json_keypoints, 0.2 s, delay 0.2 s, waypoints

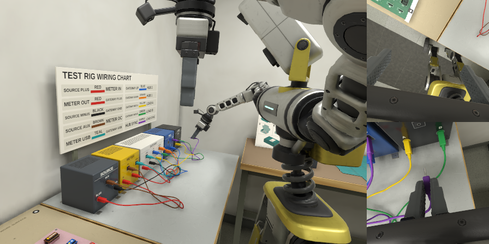R 326 -648 103, 48 -14 -86, -27 -96 0, 10. L 343 241 423, 0 0 -100, 0 -100 0, 110. Base. Camera 329 635 453, 5 -98 -20, -100 -7 6
{"right": {"points": [268.0, -632.0, 207.1, 330.3, -633.9, 103.5, 322.1, -662.5, 103.4]}, "left": {"points": [343.2, 241.5, 542.9, 343.3, 176.5, 422.9, 343.4, 306.5, 422.9]}, "base": [0.0, 0.0, 0.000]}

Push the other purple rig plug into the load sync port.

{"right": {"points": [306.2, -649.7, 204.7, 367.3, -654.9, 101.0, 362.5, -674.3, 101.0]}, "left": {"points": [343.7, 242.1, 542.5, 343.7, 177.1, 422.6, 343.8, 307.1, 422.5]}, "base": [-0.2, 0.0, 0.000]}
